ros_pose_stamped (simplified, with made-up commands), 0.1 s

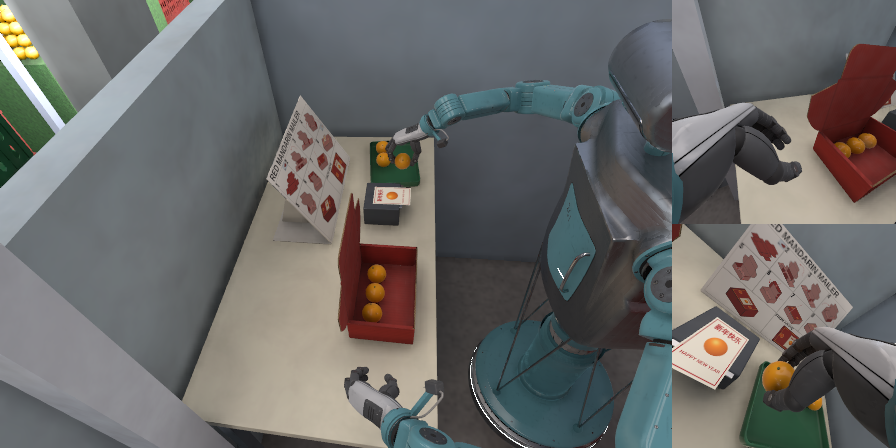R 520 -377 135, 10 -2 -99, 98 -14 11, 44, tips 15 16 124, 21 74 125, 4 75 125. L 543 326 164, -6 -71 -71, -100 9 0, 31, tips 15 -24 124, 21 -70 125, 5 -70 125. Base. Camera 498 624 952, 17 -65 -74, -98 -15 -10
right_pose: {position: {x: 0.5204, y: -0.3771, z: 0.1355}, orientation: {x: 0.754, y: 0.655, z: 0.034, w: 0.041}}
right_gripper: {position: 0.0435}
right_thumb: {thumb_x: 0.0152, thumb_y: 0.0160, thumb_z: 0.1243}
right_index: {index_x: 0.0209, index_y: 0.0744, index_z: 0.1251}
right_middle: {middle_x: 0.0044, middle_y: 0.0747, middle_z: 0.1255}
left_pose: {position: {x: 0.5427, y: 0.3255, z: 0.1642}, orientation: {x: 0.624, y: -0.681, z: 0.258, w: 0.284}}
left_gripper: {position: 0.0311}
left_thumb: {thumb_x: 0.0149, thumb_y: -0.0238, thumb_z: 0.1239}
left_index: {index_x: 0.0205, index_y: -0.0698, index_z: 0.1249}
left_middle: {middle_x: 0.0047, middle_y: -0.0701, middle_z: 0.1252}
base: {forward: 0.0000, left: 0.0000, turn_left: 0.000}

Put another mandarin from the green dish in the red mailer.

right_pose: {position: {x: 0.5176, y: -0.3098, z: 0.1385}, orientation: {x: 0.709, y: 0.703, z: 0.043, w: 0.038}}
right_gripper: {position: 0.0286}
right_thumb: {thumb_x: 0.0155, thumb_y: 0.0298, thumb_z: 0.1222}
right_index: {index_x: 0.0205, index_y: 0.0650, index_z: 0.1234}
right_middle: {middle_x: 0.0047, middle_y: 0.0683, middle_z: 0.1241}
left_pose: {position: {x: 0.5427, y: 0.3256, z: 0.1643}, orientation: {x: 0.623, y: -0.681, z: 0.259, w: 0.284}}
left_gripper: {position: 0.0308}
left_thumb: {thumb_x: 0.0151, thumb_y: -0.0236, thumb_z: 0.1238}
base: {forward: 0.0000, left: 0.0001, turn_left: 0.000}
